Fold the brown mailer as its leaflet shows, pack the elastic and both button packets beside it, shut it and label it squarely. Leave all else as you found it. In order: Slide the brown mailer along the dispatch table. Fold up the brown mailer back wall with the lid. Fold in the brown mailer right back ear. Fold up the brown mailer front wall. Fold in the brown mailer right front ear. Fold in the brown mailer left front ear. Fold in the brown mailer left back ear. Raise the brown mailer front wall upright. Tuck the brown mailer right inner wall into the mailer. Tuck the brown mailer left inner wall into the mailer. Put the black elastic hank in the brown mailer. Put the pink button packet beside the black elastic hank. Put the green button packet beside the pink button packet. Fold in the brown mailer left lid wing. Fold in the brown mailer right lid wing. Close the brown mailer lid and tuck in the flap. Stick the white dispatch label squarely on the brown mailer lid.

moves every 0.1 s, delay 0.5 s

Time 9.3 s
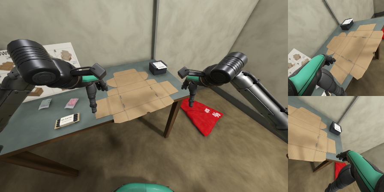C544 R550582337499600500503500600096t515488623i521606624m504606625r487607622l472604602e607573262 L455571319500600500496501400096t515512623i521394624m504394625r488393622l472396602e390570264

hold
R500495500 L500496499
R500487499501500500500e493498499 L500487499e503492499
R500478499e488493496 L500479499501500500500e504484496
R500475499e487487495 L500475499e504479493
R500481499e488487494 L500481499500500500500e504481493
R500490500499500500500e489494495 L500489500e504488494
R500498501e491501497 L500498502499500500500e503497497
R500503501
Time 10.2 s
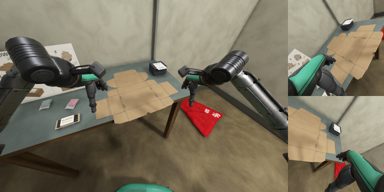C543 R550580338499600501503499600096t515488623i521606624m504606625r487607622l472604602e604576263 L455570321500600501496501400096t515512623i521394624m504394625r488393622l472396602e391571266

hold
hold
hold
B501498503
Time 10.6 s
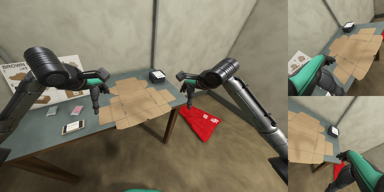C541 R550584342499600500503500600096t515488623i521606624m504606625r487607622l472604602e600581265 L455573325500600501496501400096t515512623i521394624m504394625r488393622l472396602e393574268

B506491513
B515480528
B524469544
B531461557
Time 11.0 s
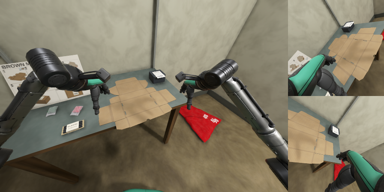C541 R550584342499600500503500600096t515488623i521606624m504606625r487607622l472604602e600581265 L455573325500600500496500400096t515512623i521394624m504394625r488393622l472396602e393574268

B536455567
B538453571
L499500500 B538453570
B535457565
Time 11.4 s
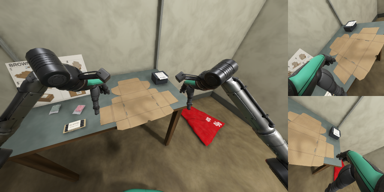C541 R550583342500600501503499600096t515488623i521606624m504606625r487607622l472604602e601581266 L455573325501600501496501400096t515512623i521394624m504394625r488393622l472396602e394574268

B529463555
B521472541
B512483524
hold
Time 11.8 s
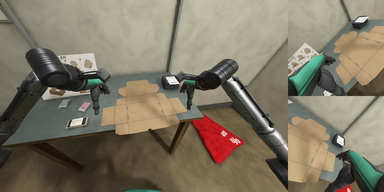C541 R550584342499600500503500600096t515488623i521606624m504606625r487607622l472604602e600581265 L455573325500600501496501400096t515512623i521394624m504394625r488393622l472396602e393574268

hold
hold
hold
hold
